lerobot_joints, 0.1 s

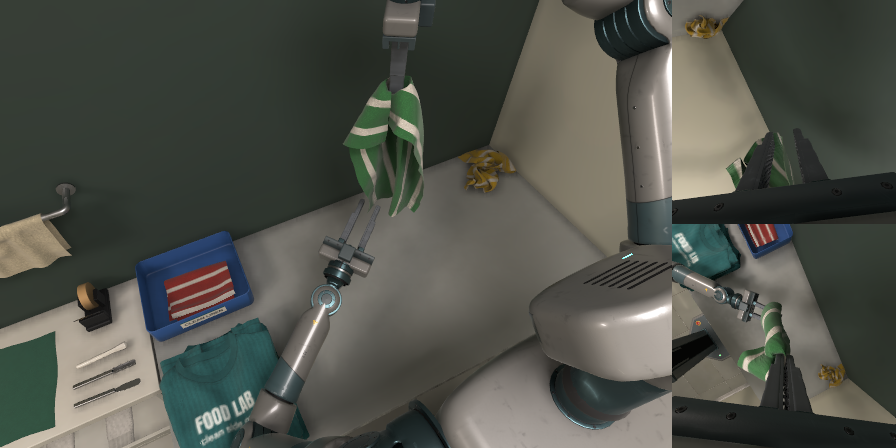R joints 136 15 -101 73 -56 104 2, 589 -72 698, 11 -8 -99, 81 -57 14, 3. L joints 23 25 -47 109 -70 -1 -87, 625 -47 328, 60 -75 27, 73 66 18, 31. Torso joints 860. Base. Camera 54 279 1119, 56 -23 -79, -42 -91 -4
{"right_j1.pos": 135.9, "right_j2.pos": 14.6, "right_j3.pos": -101.3, "right_j4.pos": 73.3, "right_j5.pos": -55.9, "right_j6.pos": 104.2, "right_j7.pos": 2.5, "right_grip.pos": 2, "left_j1.pos": 23.2, "left_j2.pos": 24.8, "left_j3.pos": -46.8, "left_j4.pos": 109.4, "left_j5.pos": -69.9, "left_j6.pos": -1.2, "left_j7.pos": -86.6, "left_grip.pos": 24, "t1.pos": 859.7, "forward.pos": 0.0, "left.pos": 0.0, "turn_left.pos": 0.0}

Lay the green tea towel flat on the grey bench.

{"right_j1.pos": 135.9, "right_j2.pos": 14.7, "right_j3.pos": -101.3, "right_j4.pos": 73.3, "right_j5.pos": -55.9, "right_j6.pos": 104.2, "right_j7.pos": 2.5, "right_grip.pos": 4, "left_j1.pos": 23.2, "left_j2.pos": 24.7, "left_j3.pos": -46.7, "left_j4.pos": 109.3, "left_j5.pos": -69.9, "left_j6.pos": -1.0, "left_j7.pos": -86.6, "left_grip.pos": 11, "t1.pos": 859.7, "forward.pos": 0.0, "left.pos": 0.0, "turn_left.pos": 0.0}
